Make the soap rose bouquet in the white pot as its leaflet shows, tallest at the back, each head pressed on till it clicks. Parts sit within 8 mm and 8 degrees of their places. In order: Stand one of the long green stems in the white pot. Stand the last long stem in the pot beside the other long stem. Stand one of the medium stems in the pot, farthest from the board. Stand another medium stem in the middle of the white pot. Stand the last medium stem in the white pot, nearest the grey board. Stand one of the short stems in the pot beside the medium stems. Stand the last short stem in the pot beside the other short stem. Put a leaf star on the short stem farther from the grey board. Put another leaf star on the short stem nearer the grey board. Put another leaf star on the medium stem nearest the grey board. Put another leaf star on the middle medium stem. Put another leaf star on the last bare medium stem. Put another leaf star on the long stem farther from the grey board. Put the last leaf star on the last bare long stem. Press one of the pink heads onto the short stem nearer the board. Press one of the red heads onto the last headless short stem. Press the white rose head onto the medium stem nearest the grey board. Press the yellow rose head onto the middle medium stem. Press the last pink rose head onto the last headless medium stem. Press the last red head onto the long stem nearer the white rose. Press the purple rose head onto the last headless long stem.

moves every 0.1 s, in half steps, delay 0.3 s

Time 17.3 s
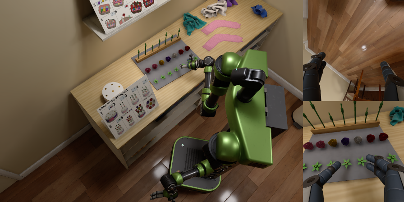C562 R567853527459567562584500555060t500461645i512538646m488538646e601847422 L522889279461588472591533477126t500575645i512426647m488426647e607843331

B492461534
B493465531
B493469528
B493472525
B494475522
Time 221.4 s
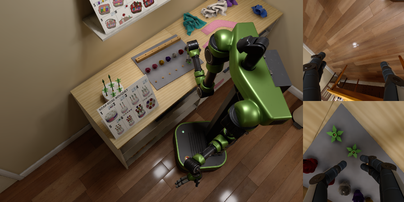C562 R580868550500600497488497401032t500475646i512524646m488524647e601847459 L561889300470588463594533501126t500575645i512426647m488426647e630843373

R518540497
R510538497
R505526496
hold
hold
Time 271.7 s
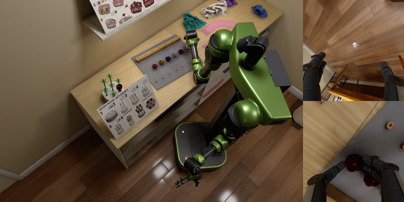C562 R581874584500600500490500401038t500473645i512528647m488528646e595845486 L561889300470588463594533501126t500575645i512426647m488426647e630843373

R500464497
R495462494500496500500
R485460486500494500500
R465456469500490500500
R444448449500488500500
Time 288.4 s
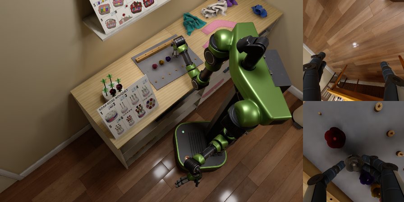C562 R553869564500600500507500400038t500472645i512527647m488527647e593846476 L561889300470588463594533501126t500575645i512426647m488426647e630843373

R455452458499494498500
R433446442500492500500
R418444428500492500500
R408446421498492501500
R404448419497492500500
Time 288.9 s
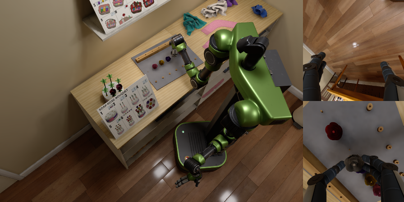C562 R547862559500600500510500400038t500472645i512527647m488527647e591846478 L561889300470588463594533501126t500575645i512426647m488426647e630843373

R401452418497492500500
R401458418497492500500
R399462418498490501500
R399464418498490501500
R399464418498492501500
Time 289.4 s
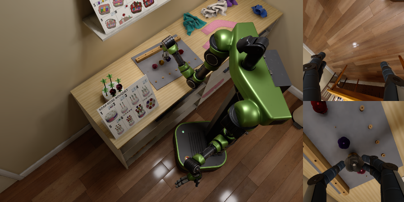C562 R527851543501600500516500401038t500472645i512527647m488527647e584845479 L561889300470588463594533501126t500575645i512426647m488426647e630843373

R400464417497492500500
R400464417497492500500
R399464415498492501500
R399464418498492501500
R399466418498492501500
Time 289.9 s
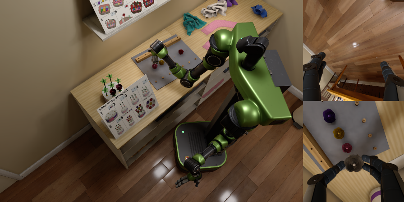C562 R505843525501600499522499402038t500472645i512527647m488527647e571842480 L561889300470588463594533501126t500575645i512426647m488426647e630843373

R399466418498492501500
R400464417498492501500
R400464417498492501500
R400464417498490501500
R399466418498490501500
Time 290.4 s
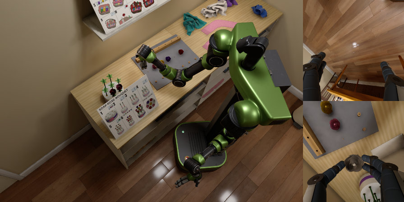C562 R481836506501600498528498404038t500472645i512527647m488527647e551834476 L561889300470588463594533501126t500575645i512426647m488426647e630843373

R397466416498492501500
R396470417498492501500
R397474419498492501500
R401480424498492501500
R406488432498492501500
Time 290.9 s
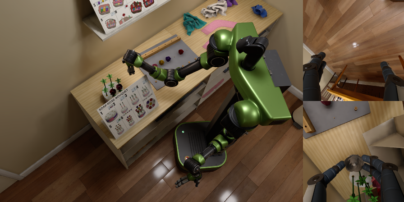C562 R458829488502600498534497406038t500472645i512527647m488527647e534822469 L561889300470588463594533501126t500575645i512426647m488426647e630843373

R423496445
R442504461498494501500
R465506479
R480504490500496503500
hold
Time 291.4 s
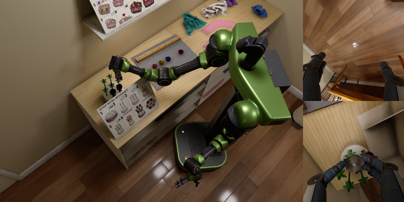C562 R440827475503600497539496408038t500472645i512527647m488527647e524810464 L561889300470588463594533501126t500575645i512426647m488426647e630843373

R499500498500498503500
hold
hold
hold
hold
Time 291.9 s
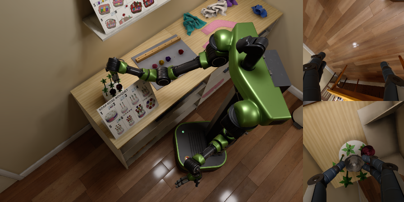C562 R437828473502600497541496409038t500472645i512527647m488527647e521807462 L561889300470588463594533501126t500575645i512426647m488426647e630843373

hold
hold
R504498502
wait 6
R504498502t500516496i500486496m500486496
R506498505t500523492i500481494m500481494
R509500509i500480494m500480494
R510500510t500523492
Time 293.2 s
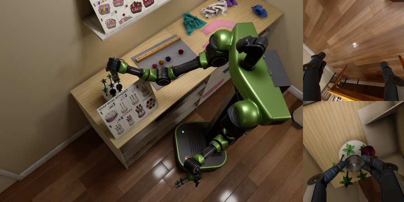C562 R437828473502600497541496409038t500472645i512527647m488527647e522807462 L561889300470588463594533501126t500575645i512426647m488426647e630843373

R511500512i500480494m500480494
R511500512
R511500512
R510498510
R510500510
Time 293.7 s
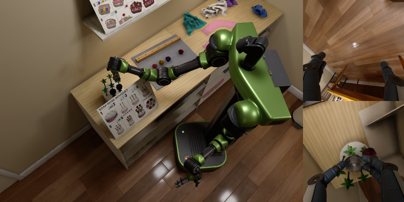C562 R438828475502600497541496409036t500473645i512527647m488527646e523809463 L561889300470588463594533501126t500575645i512426647m488426647e630843373

R508500511
R507504510
R507506507
R505510504
R503512500
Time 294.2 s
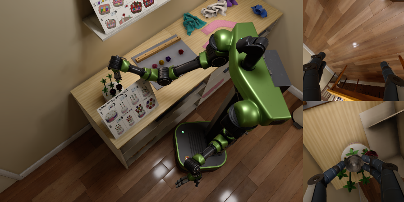C562 R440829478502600497541496409036t500473645i512527647m488527646e524810465 L561889300470588463594533501126t500575645i512426647m488426647e630843373

R502512499
R502512499
R502512499
R500514500
R500518500
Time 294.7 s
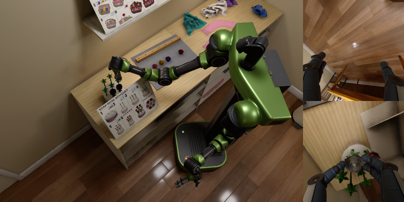C562 R440831478502600497541496409036t500473645i512527647m488527646e525811465 L561889300470588463594533501126t500575645i512426647m488426647e630843373

R500520500
R500520500
hold
hold
hold
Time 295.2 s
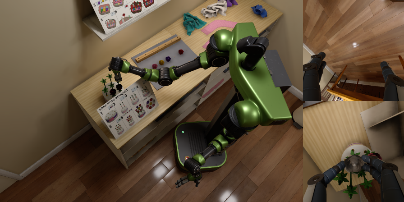C562 R440833478501600497541497409036t500473645i512527646m488527646e525812465 L561889300470588463594533501126t500575645i512426647m488426647e630843373

R501506502t500512497i500490498m500490498
R501500502t500499500i500499500m500499500
R503500500t500499500i500501500m500501500
R503500500t500498500i500503500m500503500
Rt500497500i500504500m500504500
R502494499t500494500i500507500m500507500
R502478499t500494500
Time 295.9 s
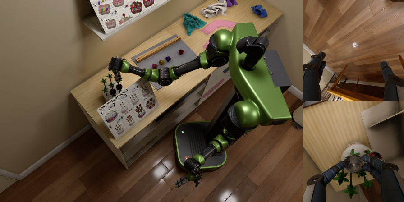C562 R439833478502600497541496409039t500471645i512527647m488528647e525811465 L561889300470588463594533501126t500575645i512426647m488426647e630843373

R506460501i500504500m500504500
R521452509
R544456520
R570480538
R591504558
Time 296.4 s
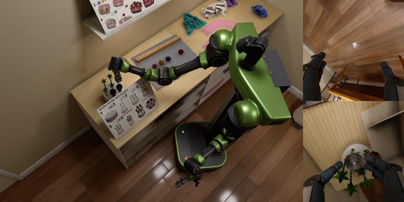C562 R439830478501600497541496409052t500465645i512534647m488535647e524811465 L561889300470588463594533501126t500575645i512426647m488426647e630843373

R603524571502500499500
R604536575
R602542577
R598546577502500499500
R596548579
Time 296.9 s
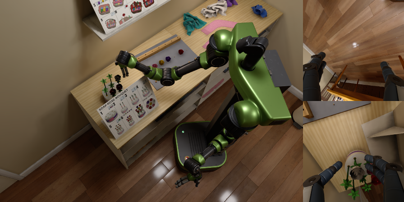C562 R453827486501600497541497409053t500464645i512535647m488535647e532819469 L561889300470588463594533501126t500575645i512426647m488426647e630843373

R596550579
R596550579
R596550579503500500500
R596548579
R596550579
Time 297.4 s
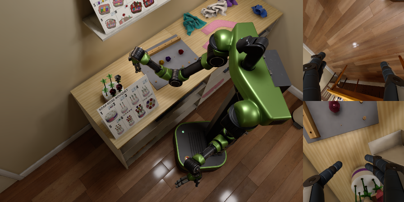C562 R476838505501600498541497409053t500464645i512535647m488535647e552834476 L561889300470588463594533501126t500575645i512426647m488426647e630843373

R596548579
R596550579
R596550579503500500500
R595550577
R592548572
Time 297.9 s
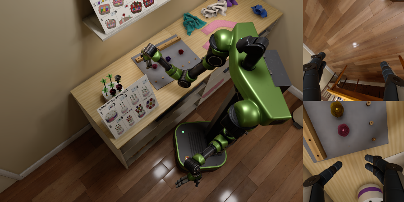C562 R497849522501600498541498409053t500464645i512535647m488535647e570842479 L561889300470588463594533501126t500575645i512426647m488426647e630843373

R584544568
R569534554
R552526541503500500500
R533516525
R521508515
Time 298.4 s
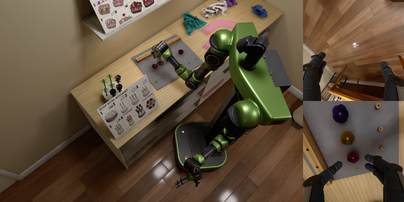C562 R516859538501600499541499409053t500464645i512535647m488535647e584845477 L561889300470588463594533501126t500575645i512426647m488426647e630843373

hold
R504500502
hold
hold
hold
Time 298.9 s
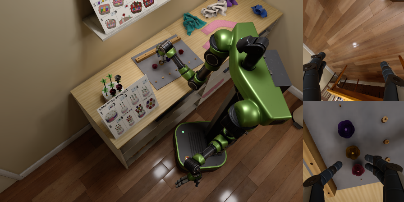C562 R521862543500600500541500409053t500464645i512535647m488535647e586846477 L561889300470588463594533501126t500575645i512426647m488426647e630843373

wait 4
R502498499
hold
hold
R508510501
R514524505
R516538505
R516544505
R511546502
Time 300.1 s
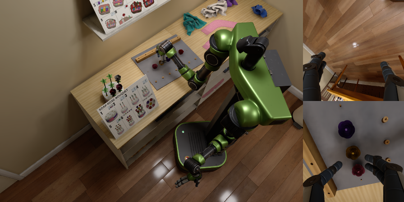C562 R521863543500600500541500409053t500464645i512535647m488535647e587846476 L561889300470588463594533501126t500575645i512426647m488426647e630843373

R506542501
R503528500
R502514499
hold
hold
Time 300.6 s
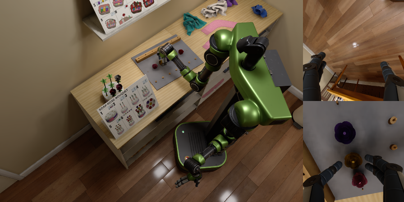C562 R524873544500600500541500409053t500464645i512535647m488535647e591847473 L561889300470588463594533501126t500575645i512426647m488426647e630843373

hold
Rt500504500i500496500m500496500
Ri500495500m500495500
Rt500505500i500495500m500495500
Rt500504500i500495500m500495500
Rt500504500i500495500m500495500
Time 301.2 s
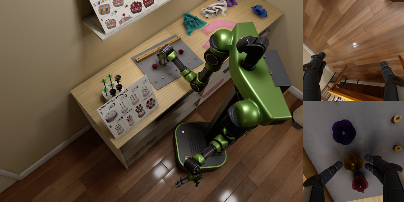C562 R524874544500600500541500409051t500466645i512533647m488534647e591847473 L561889300470588463594533501126t500575645i512426647m488426647e630843373

Rt500504500i500495500m500495500
Rt500499500i500495500m500495500
Rt500501500i500499500m500499500
Rt500505499i500497499m500497499
Rt500510498i500495499m500496499
Rt500511497i500493498m500494498
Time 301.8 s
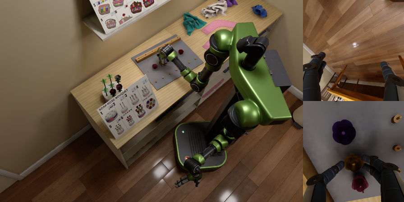C562 R524874544500600500541500409040t500470645i512527647m488527647e591847473 L561889300470588463594533501126t500575645i512426647m488426647e630843373

Rm500493498
Ri500491498m500492498
Rt500509498
hold
hold
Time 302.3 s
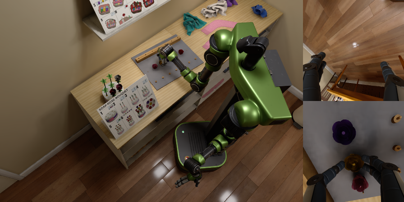C562 R524874544500600500541500409037t500472645i512527647m488527646e591847473 L561889300470588463594533501126t500575645i512426647m488426647e630843373

R503488500
R503476500
R502468499
R500466497
R496466495
R490464490500498500500
R474458474497496500500
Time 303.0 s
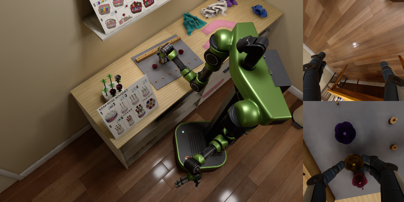C562 R524870544500600500541500409037t500472645i512527647m488526646e590847474 L561889300470588463594533501126t500575645i512426647m488426647e630843373

R455450458497492500500
R435440444500492500500
R422434433500492500500
R414432426500492500500
R412432423497490500500
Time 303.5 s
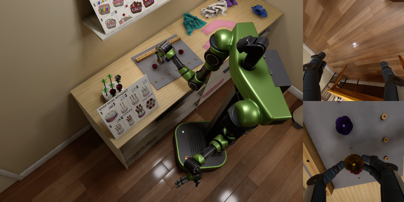C562 R518861539500600499544499410037t500472645i512527647m488526646e586846476 L561889300470588463594533501126t500575645i512426647m488426647e630843373

R409434422497490500500
R408436421497490500500
R408438421497492500500
R408440421498492501500
R408442421498492501500
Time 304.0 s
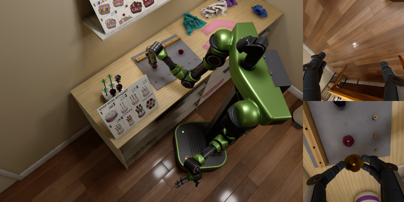C562 R499848524501600499550499413037t500472645i512527647m488526646e573843479 L561889300470588463594533501126t500575645i512426647m488426647e630843373

R407444419498492501500
R407444419499490498500
R407444419499490498500
R405444420500490500500
R405444420498492501500
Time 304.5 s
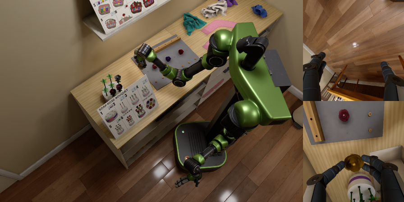C562 R479835507501600499555498416037t500472645i512527647m488526646e554835478 L561889300470588463594533501126t500575645i512426647m488426647e630843373

R405444420498492501500
R407446419498492501500
R404454419498490501500
R402464415498490501500
R399480418498492501500
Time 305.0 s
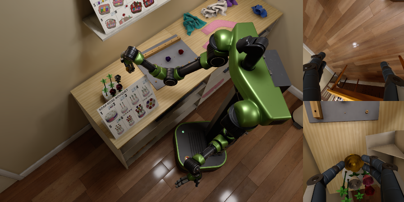C562 R456823488503600498561497421037t500472645i512527647m488526646e533820470 L561889300470588463594533501126t500575645i512426647m488426647e630843373

R399498418498492501500
R403520424498492501500
R412536433498492501500
R432542450500492503500
R453540465500494503500
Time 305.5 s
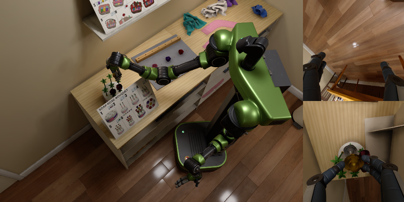C562 R437819472503600498565496424037t500472645i512527647m488526646e522808464 L561889300470588463594533501126t500575645i512426647m488426647e630843373

R472530481500494503500
R485518489
hold
R500502500498498501500
hold
